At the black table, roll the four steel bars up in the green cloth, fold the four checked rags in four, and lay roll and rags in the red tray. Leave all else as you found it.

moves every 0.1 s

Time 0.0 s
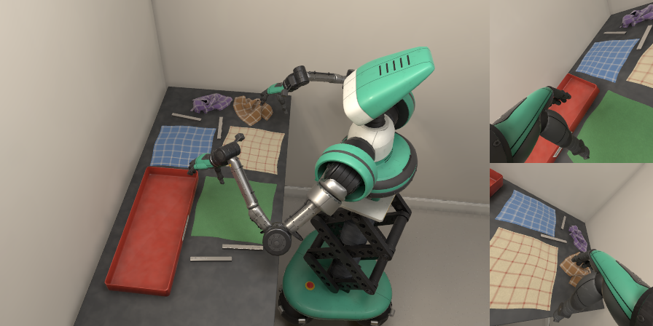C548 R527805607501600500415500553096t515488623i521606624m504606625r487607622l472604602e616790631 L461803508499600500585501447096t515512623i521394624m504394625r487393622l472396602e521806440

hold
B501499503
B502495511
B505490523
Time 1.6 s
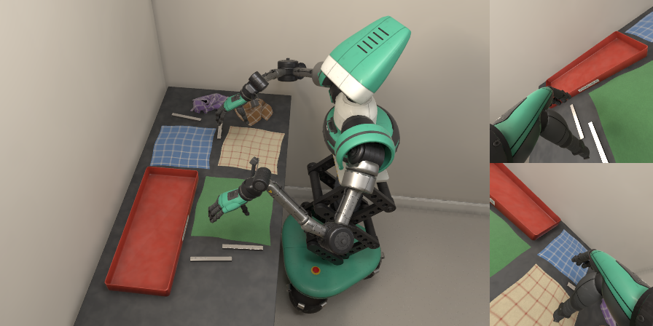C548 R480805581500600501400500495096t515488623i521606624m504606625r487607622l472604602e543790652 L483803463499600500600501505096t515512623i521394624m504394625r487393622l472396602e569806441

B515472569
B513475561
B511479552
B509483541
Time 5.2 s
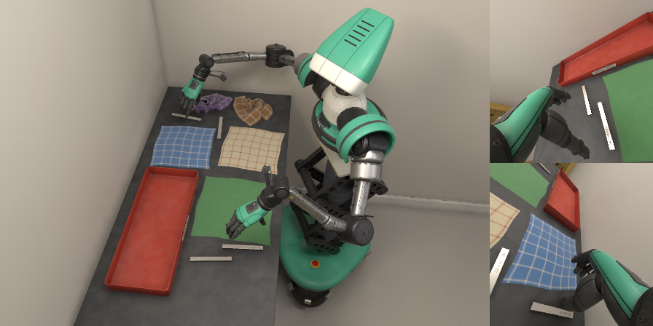C548 R435819624482598508454498411067t515510624i521604625m504580625r488580622l472582609e530782671 L496803451499600500597501525096t515512623i521394624m504394625r487393622l472396602e587806448

R482508530502488502500t500504500l500497500
R483510529503489502500t500504500m500495500r500496500l500496500
R484515524503491502500t500504500m500497500r500497500l500497500
R486519519502493502500t500504500m500497500r500497500l500496500
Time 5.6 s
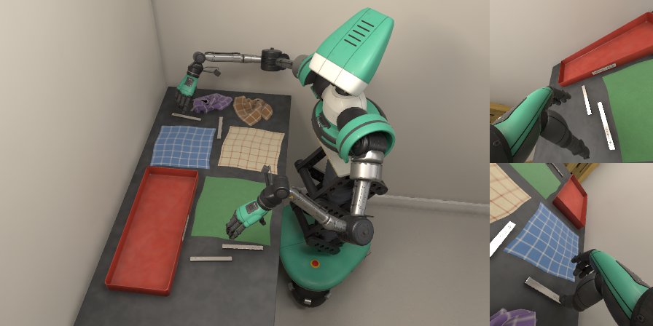C548 R428824636478597507469499405059t515515624i521604625m504574625r488575622l472577609e525785666 L496803451499600500597501525096t515512623i521394624m504394625r487393622l472396602e587806448

R490523513501496501500t500503500
R493523508t500503500m500498500r500498500e494503493
R495519505t500503500
R497511503t500503500
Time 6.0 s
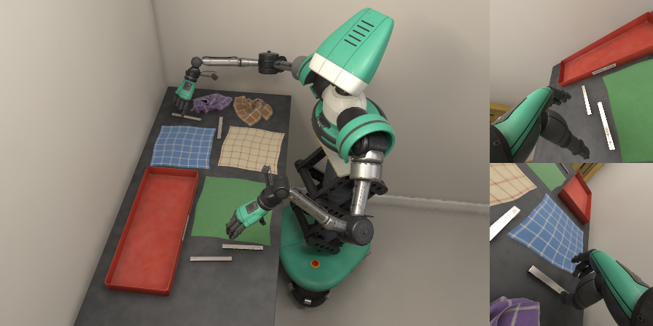C548 R425832639477597507472500404054t515519624i521604625m504572625r488573622l472575609e522786662 L496803451499600500597501525096t515512623i521394624m504394625r487393622l472396602e587806448

R499505501t500504499i500495501m500499499r500508500l500508500
Rt501514497i500488502m500496499
Rt500501500i500495500m500501500r500498500l500498500
Ri500494499r500495500l500497500
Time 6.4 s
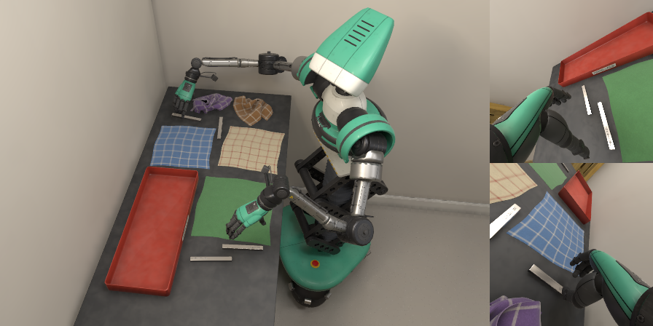C548 R425833639477597507471500404043t516526623i521595626m504571625r488576622l472578610e522787662 L496803451499600500597501525096t515512623i521394624m504394625r487393622l472396602e587806448

Ri500492499m500502501r500495500l500497500
Ri500489500r500498500l500497500
Ri500488500
Ri500488500
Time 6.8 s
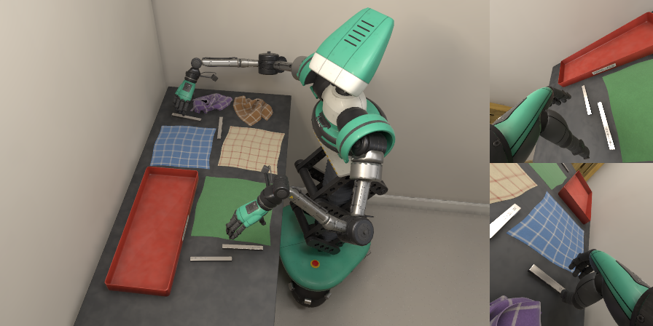C548 R425833639477597507471500404040t515522624i521581625m504572625r488573622l472575610e522787662 L496803451499600500597501525096t515512623i521394624m504394625r487393622l472396602e587806448

Ri500492500
Rt501513498m500497499
R500501500t500499500i500497500m499500500
R499504500i500497500m500501500
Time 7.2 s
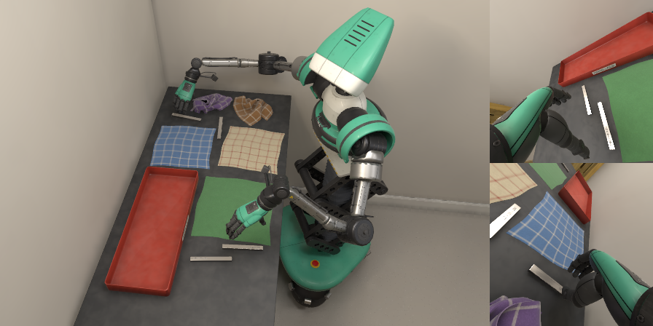C548 R425833639477597507471500404030t516528623i521574625m504571625r488573622l472575610e522787662 L496803451499600500597501525096t515512623i521394624m504394625r487393622l472396602e587806448

R499508501t499493501
R499512501
R499516501
R499519502
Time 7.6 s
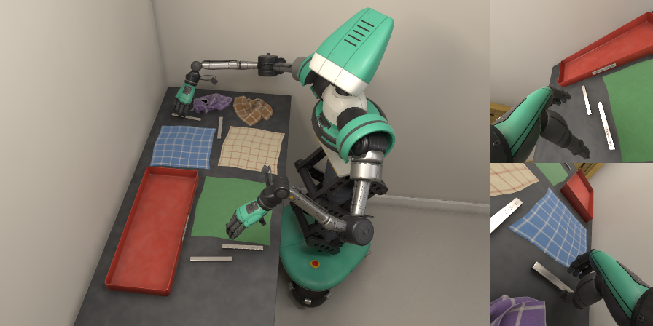C548 R424838640477597507471500404037t515521624i521572625m504572625r488573622l472575610e522788660 L496803451499600500597501525096t515512623i521394624m504394625r487393622l472396602e587806448

R499519502
R500517501
R500512500
R500508501
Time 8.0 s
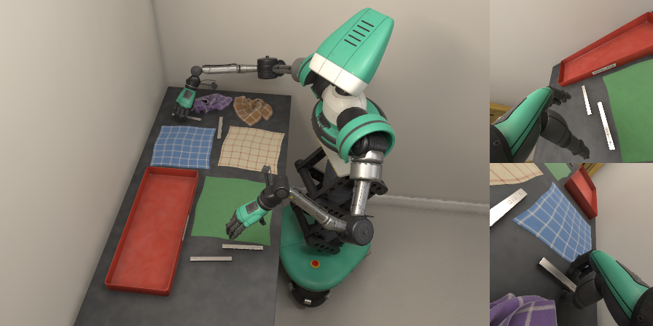C548 R424845640477597507471500404037t515521624i521572625m504572625r488573622l472575610e521791659 L496803451499600500597501525096t515512623i521394624m504394625r487393622l472396602e587806448

R500505500
R500503500
R500502500
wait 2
Rt500505500i500496500m500496500r500495500l500497500
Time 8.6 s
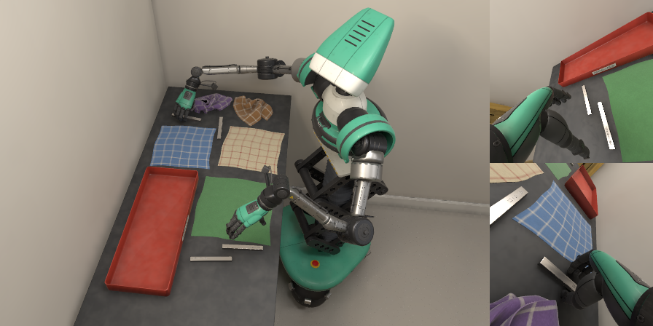C548 R424846640477597507471500404036t515521624i521572625m504572625r488573622l472575610e521791658 L496803451499600500597501525096t515512623i521394624m504394625r487393622l472396602e587806448

Ri500495500m500495500l500496500
Rt500505500m500495500r500495500l500496500
Rt500505500i500494500m500495500r500495500l500495500
Rt500504500i500494500m500495500r500495500l500494500
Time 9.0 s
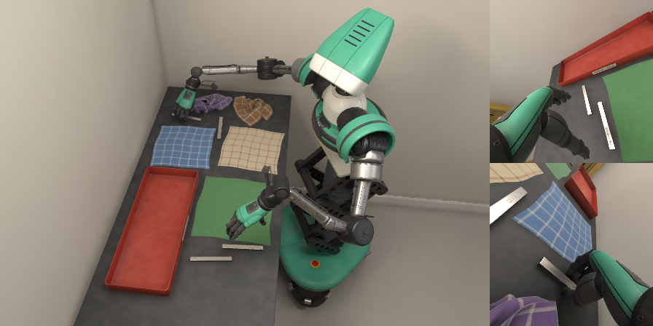C548 R424846640476597506471499404025t515527624i520568626m504566625r488567622l472570610e521791658 L496803451499600500597501525096t515512623i521394624m504394625r487393622l472396602e587806448

Rt500504500i501494500m500495500r500495500l501494500
Rt500504500i501493500m500495500r500495500l501494500
Rt500499500i500493500m500495500r500495500l500494500
Rt500499500i500492499m500495500r500494500l500494500
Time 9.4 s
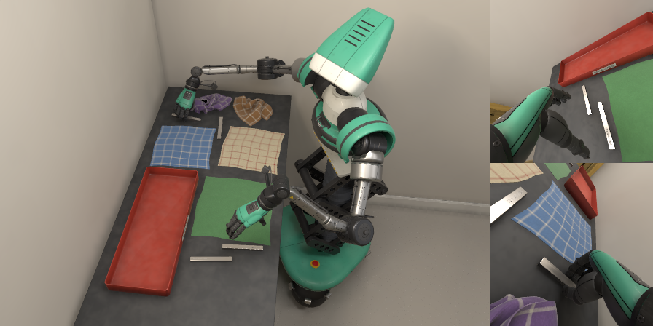C548 R424846640476597506471499404016t515530625i521562626m504560625r488560622l473562610e521791658 L496803451499600500597501525096t515512623i521394624m504394625r487393622l472396602e587806448

Ri500491499m500495500r500494500l500494499
Ri500492500m500500499r500494500l500494499
Rt500506499i500497499m500499499r500495500l500496500
Rt501520494i499492496m500495498
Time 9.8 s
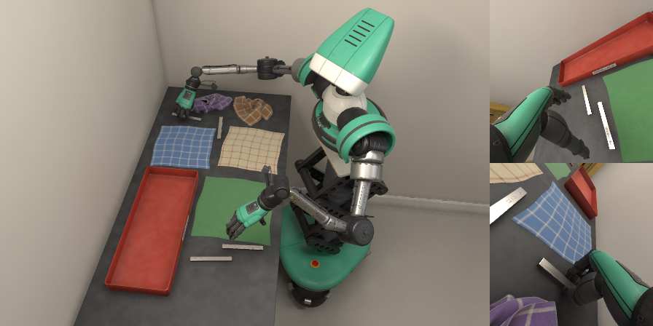C548 R424846640476597506471499404014t515528625i521557627m504558625r488553622l472554609e521791658 L496803451499600500597501525096t515512623i521394624m504394625r487393622l472396602e587806448

Rt503532487i499485492m500492497
Rt504535484i499480490m500490495
Rt504532485
Rt504532486i498479491m501488495r500499500l500499500
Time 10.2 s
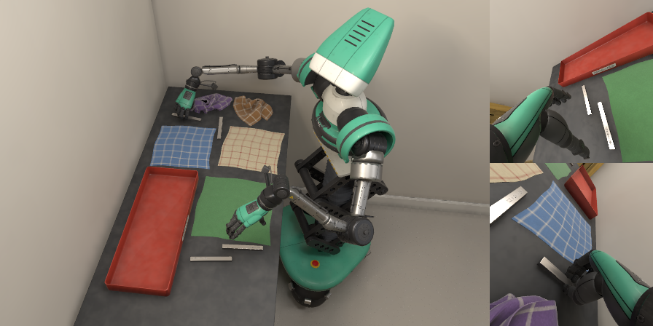C548 R423846640476597506471499404010t516533624i523557626m503557625r488551622l472554609e521791658 L496803451499600500597501525096t515512623i521394624m504394625r487393622l472396602e587806448

hold
hold
R500501501
R500500501
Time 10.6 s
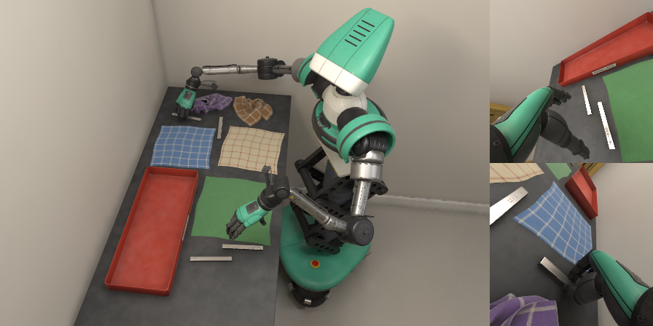C548 R424846640476597507472500404010t515533624i516557626m503557625r488550622l472553609e521791658 L496803451499600500597501525096t515512623i521394624m504394625r487393622l472396602e587806448

R500498501
R500495501
R501490500
R502485499t501529488m501492496
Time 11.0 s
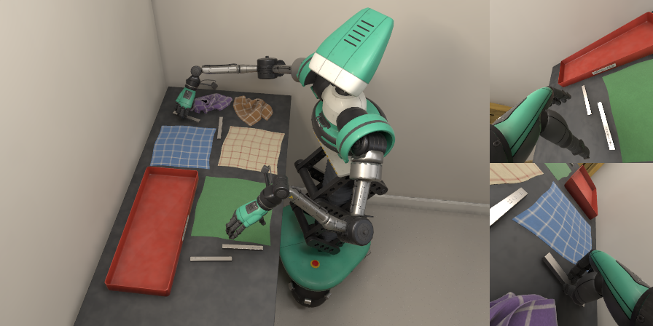C548 R424845640477597507472500404009t517533624i516558626m504555625r488550622l472553609e521790659 L496803451499600500597501525096t515512623i521394624m504394625r487393622l472396602e587806448

R503481498t498522492i504481493m501495498
R504479498t498523491i504480492
R504480497t499527489i502478491m500493497
R504482498t501530486i498479490m500490495
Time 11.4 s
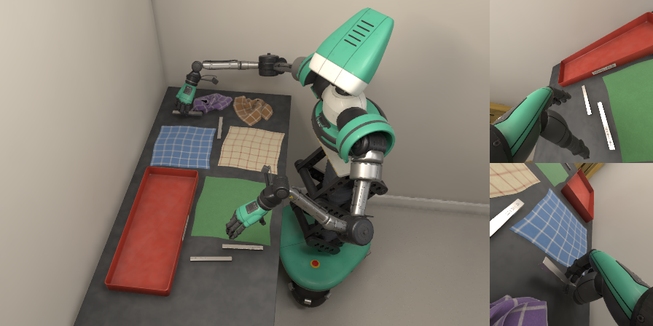C548 R425838640477597507471500404009t515533624i523557626m504557626r488550622l472553609e523788661 L496803451499600500597501525096t515512623i521394624m504394625r487393622l472396602e587806448

R503487498t503531486m501488494
R502490499t510528487i492478490m501494498r500498500l500498500
R501497500t507519491i497492497m501491497r500501500l500500499
Rl500501500
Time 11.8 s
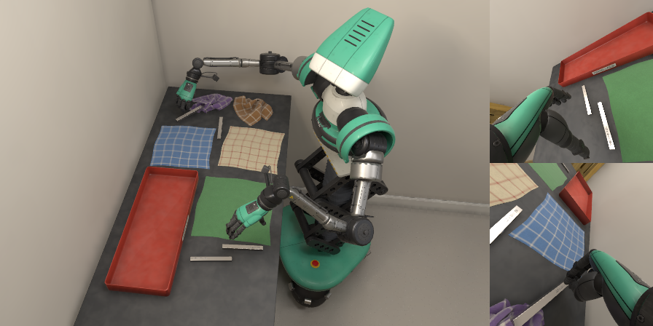C548 R426833639477597507471500404000t512548619i521544622m505554625r488550622l472552609e523787663 L496803451499600500597501525096t515512623i521394624m504394625r487393622l472396602e587806448

Rt503492506i500506504m499496501l500501500
Rt504494505m499496500
Rt504496504
Rt505508497i500496498m501494496
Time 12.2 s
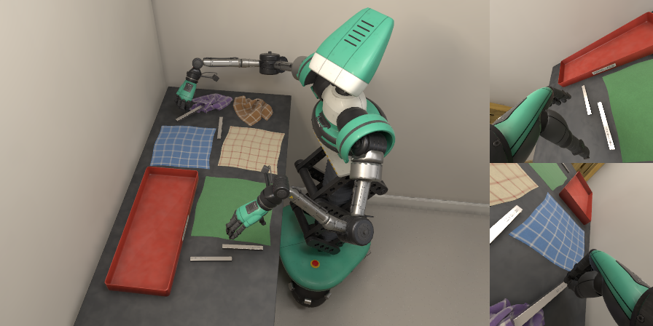C548 R426833639477597507471500404000t511546623i521548625m503553627r488551622l472553609e523787663 L496803451499600500597501525096t515512623i521394624m504394625r487393622l472396602e587806448

Rt505504499i500498499m501495497
Rt504498501i500501500m501496498
Rt504498501i500502501
Rt503495501i501507502m500497499
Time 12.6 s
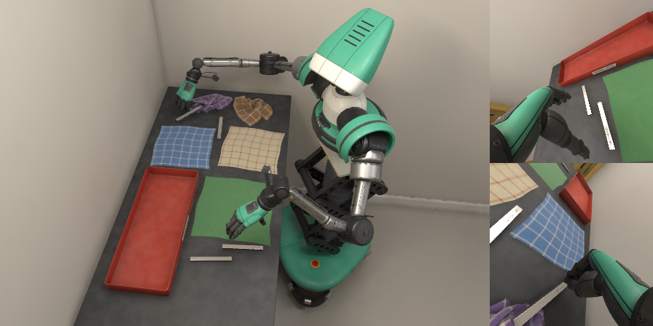C548 R426833639477597507471500404000t511546623i521548625m504554627r488551622l472553609e523787663 L496803451499600500597501525096t515512623i521394624m504394625r487393622l472396602e587806448

Rt501481504i502518505m499508502r500496497l501498499
Rt502462504i505540503m499527503r503484478l507489490
Rt502457502i503551499m502545501r503484458l510482471
Rt502464498i501538496m503542497r502494456l505489459
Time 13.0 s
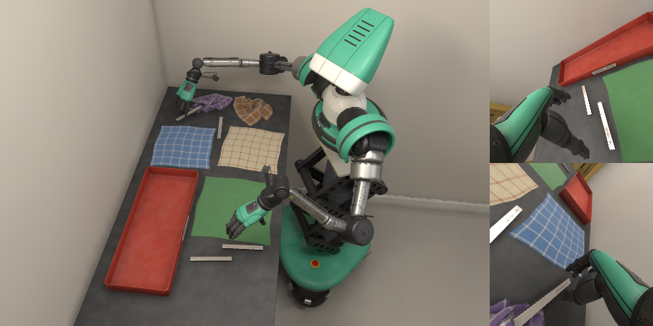C548 R426833639477597507471500404040t513519627i524575630m503572630r490538606l478544602e523787663 L496803451499600500597501525096t515512623i521394624m504394625r487393622l472396602e587806448

Rt501476496r499506471l500500468
Ri500509497m501510497r499506488l499503483
Rt501495499i499503499
Rm501500499l500500498
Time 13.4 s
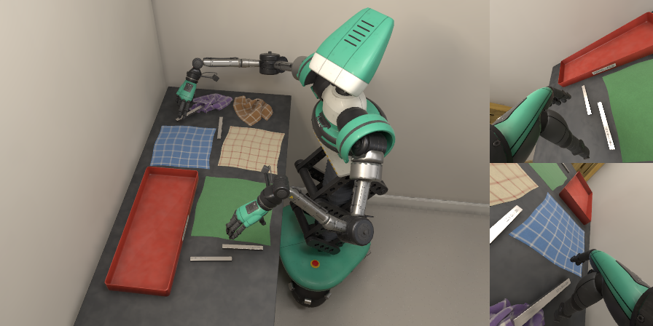C548 R426833639477597507471500404096t514489623i524604625m506606626r490540567l479538563e523787663 L496803451499600500597501525096t515512623i521394624m504394625r487393622l472396602e587806448

R500499500500501500500r500500499l500500498
R500499500500503500500t500501500i500499500m500498499
R500499501499507500500i500499500m500499500
R500498502498511499500t500503501i500498500m500499500l500501498
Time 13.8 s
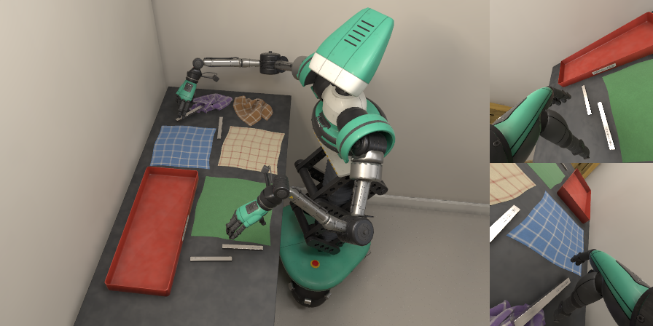C548 R426833639477597508467500406096t515489623i523604625m506605625r490540566l479538561e524787663 L496803451499600500597501525096t515512623i521394624m504394625r487393622l472396602e587806448

R500498503498515499500m500498500l500501499
R500497503498517499500t500503501i500498501
R500498502498519499500t500503501i500497501
R500497502498519499500t500501500m500498500
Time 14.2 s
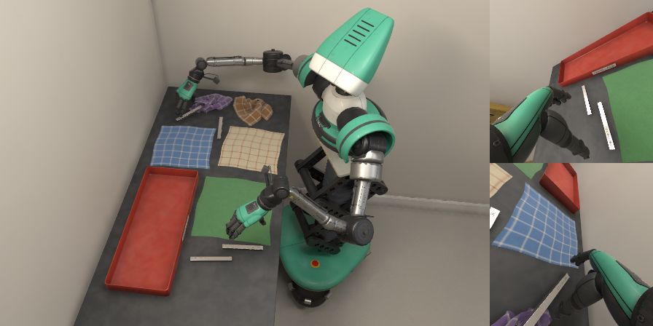C548 R426832640480598509450498414096t515492624i523602625m506603625r490540566l479539560e528787667 L496803451499600500597501525096t515512623i521394624m504394625r487393622l472396602e587806448

R500498502498519499500t500502500i500499500
R500497504498519499500t500507502i500498501m500495501r500500499l500500498
R500497503498519498500t500502500i500498500r500501500l500500499
R499496503498519498500t500505501i500497500m500496500
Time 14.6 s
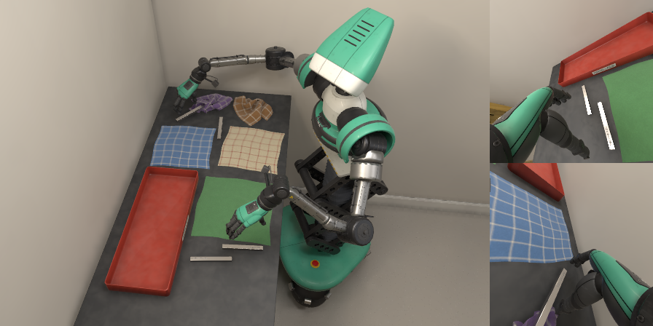C548 R426831642486598512426497433086t515498625i523598626m506598626r490540566l478539559e531785670 L496803451499600500597501525096t515512623i521394624m504394625r487393622l472396602e587806448

R499497502498519499500t500496499i500503499m500500499r500500501l500500501
R500497503498519499500t500501499i500499499m500497500
R500497504498519499500i500497499m500497500
R500497504498519499500m500496500
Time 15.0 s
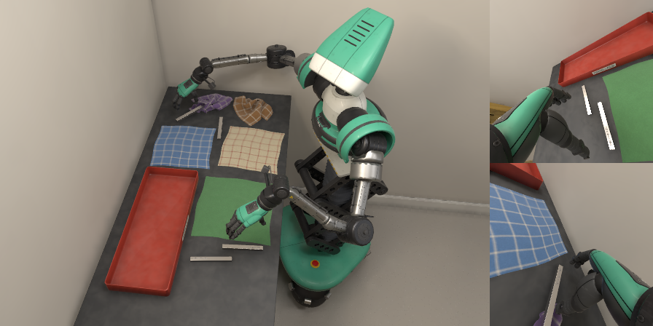C548 R426830643490599512411497454082t515498625i523596625m506595625r490540566l478539560e532784671 L496803451499600500597501525096t515512623i521394624m504394625r487393622l472396602e587806448

R499498503498519499500t500502500i500499500m500499500
R499497503498519498500t500509501i500495501m500495500r500500498l501500499
R499497503498519498500t500503500i500495500m500497500r500500499l501500500
R500497503498518499500t500506500i500496500m500497500
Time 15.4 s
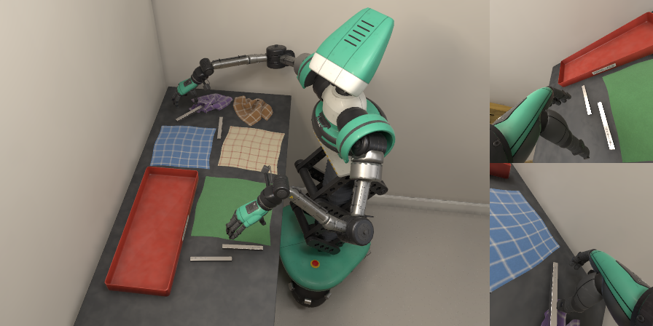C548 R426829644496599511402498479072t515504625i523591626m506591625r490540565l479539559e531784671 L496803451499600500597501525096t515512623i521394624m504394625r487393622l472396602e587806448

R500497503499518499500t500497499i500501500r500500501
R500497503499519499500t500502500i500497500m500497500e495499497
R499499503498519499500t500504500r499500500
R500501503498518499500t499500500i501500500m500499500
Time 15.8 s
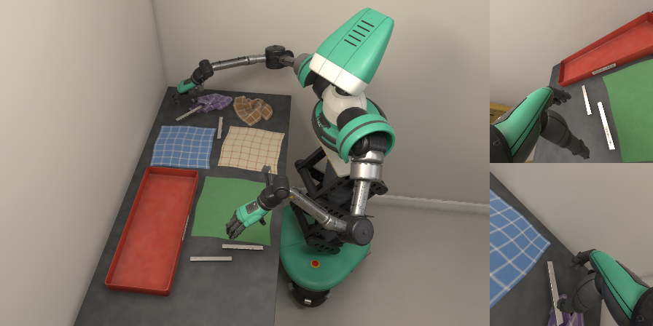C548 R426828646499600509400499505067t515506625i523588625m506588625r490540566l479539560e530784670 L496803451499600500597501525096t515512623i521394624m504394625r487393622l472396602e587806448

R500503502498518499500t500504500i501497500m500495500
R500504500499517500500t500505500i500497500m500497500
R500505500499517501500t500499500i499500500m500499500r501500500
R500506500498517501500t500502500i500496500m500496500
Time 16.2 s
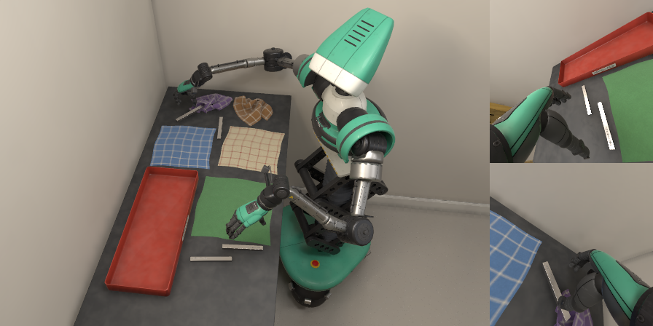C548 R426830646501600507404499529062t515509625i523586625m506585625r490540566l479539560e528786668 L496803451499600500597501525096t515512623i521394624m504394625r487393622l472396602e587806448

R500506500498517501500t500503500m500495500
R500507501498516501500i500495500m500495500
R500506500499516501500t500504500i500495500m500495500
R500507501499517501500t500505500i500495500m500495500
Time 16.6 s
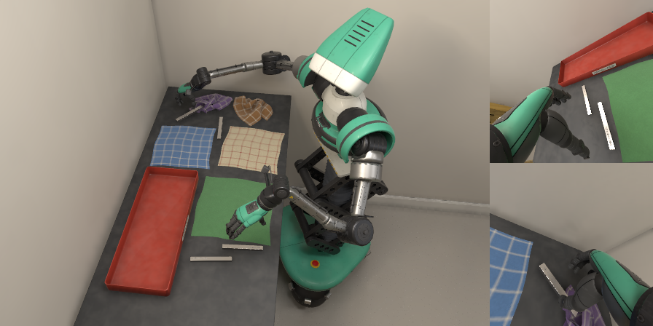C548 R426833646501600504413499550053t515512625i524581625m506579625r490540566l479539560e526788665 L496803451499600500597501525096t515512623i521394624m504394625r487393622l472396602e587806448

R500506499498517501500i500495500m500495500
R500506500498517500500t500504500i500495500m500495500
R500506500499515500500t500504500i500495500m500495500
R500506500499513501500t500505500i500495500
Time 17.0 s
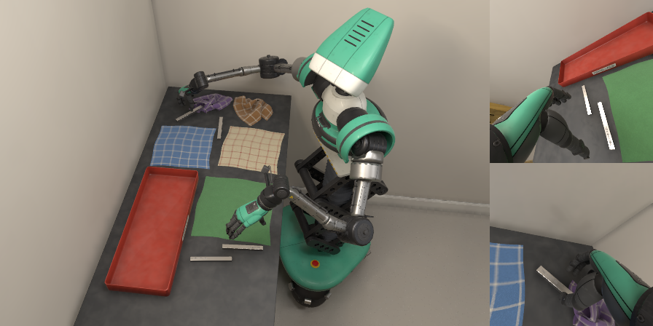C548 R425835646501600501427500569041t515518625i524574625m506572625r490540566l479539560e523791660 L496803451499600500597501525096t515512623i521394624m504394625r487393622l472396602e587806448

R501504501499510501500t500505500i500496500
R501502500499507500500t500504499m500498499
R501501500500504500500t500509498i500495499m500495499r500500498l500500498
Rt500501500i500499500m500500501r499500500l499500500
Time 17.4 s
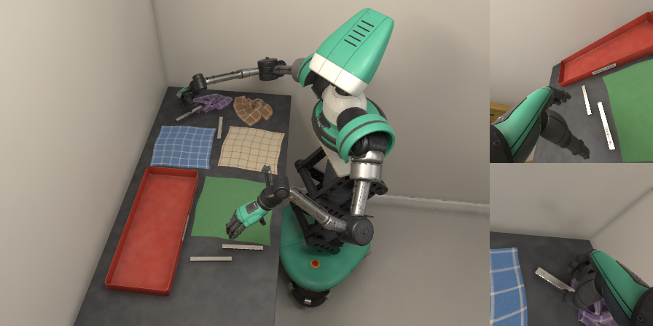C548 R426837646500600500435500576032t515523624i524570625m506570625r490540566l479539560e522792659 L496803451499600500597501525096t515512623i521394624m504394625r487393622l472396602e587806448

R500500500i500501500m500502501l500500501
Rr500500501
Rl501500500
R500500500
R500502500
